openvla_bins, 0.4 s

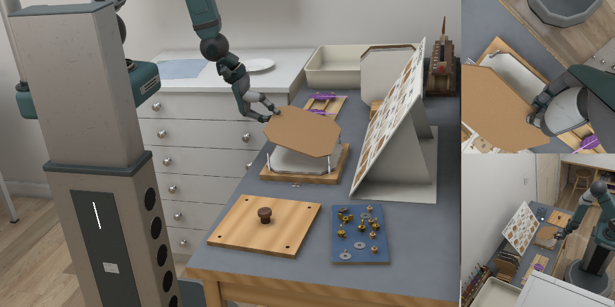R 119 -106 1493, 92 37 -11, -22 75 63, 0, tips 15 42 122, 20 55 124, 6 55 124. Base. Camera 711, -12 -89 -44

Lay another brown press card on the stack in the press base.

136 149 137 127 131 122 0 128 128 128 128 128 128 128 128 128 128 128 128
